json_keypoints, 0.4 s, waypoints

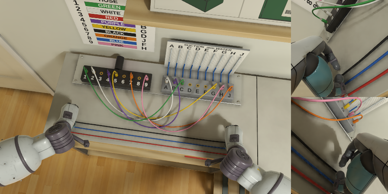R 726 -348 18, 3 -38 -93, 100 5 2, 3, tips 24 42 133, 26 76 135, 9 54 93. L 706 386 18, -1 37 -93, -100 -5 0, 4, tips 24 -41 133, 27 -75 135, 9 -55 92. Base. Camera 478 -9 1094, 34 6 -94, 16 -99 -1
{"right": {"points": [721.8, -303.0, 128.7, 714.6, -348.6, 17.4, 737.3, -347.5, 17.8], "thumb": [24.1, 41.7, 133.4], "index": [26.5, 75.5, 135.1], "middle": [8.5, 54.2, 92.8]}, "left": {"points": [707.3, 341.7, 129.9, 694.0, 385.8, 18.4, 717.4, 386.8, 18.5], "thumb": [24.4, -41.0, 133.3], "index": [26.7, -75.1, 135.0], "middle": [8.6, -54.7, 92.3]}, "base": [0.0, 0.0, 0.000]}

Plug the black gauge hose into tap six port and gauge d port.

{"right": {"points": [721.2, -302.8, 111.9, 714.6, -348.4, 0.5, 737.4, -347.3, 1.0], "thumb": [24.3, 40.9, 132.9], "index": [26.4, 76.2, 135.1], "middle": [8.5, 54.3, 92.7]}, "left": {"points": [706.6, 341.6, 113.2, 693.8, 386.0, 1.8, 717.3, 387.0, 2.0], "thumb": [24.8, -40.5, 133.2], "index": [26.7, -75.1, 134.9], "middle": [8.3, -54.8, 92.3]}, "base": [-0.3, -0.1, 0.000]}
